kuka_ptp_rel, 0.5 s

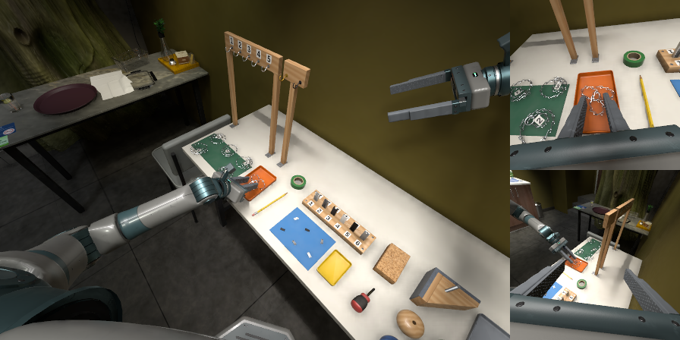R joints 59 36 -24 78 -79 90 -50, 722 -213 407, 15 85 -50, 99 -16 1, 128. L joints 20 39 -46 107 19 -44 -152, 644 166 34, 70 -36 -62, -46 -89 0, 36. Torso joints 813. Camera 131 19 734, 63 16 -76, 24 -97 0

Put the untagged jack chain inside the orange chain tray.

R: PTP_REL {A1 -0.02, A2 0.01, A3 0.01, A4 0.05, A5 0.00, A6 -0.01, A7 0.03}
L: PTP_REL {A1 -0.36, A2 3.20, A3 0.97, A4 6.38, A5 0.91, A6 -3.68, A7 1.82}
L: GRIP(46.2)
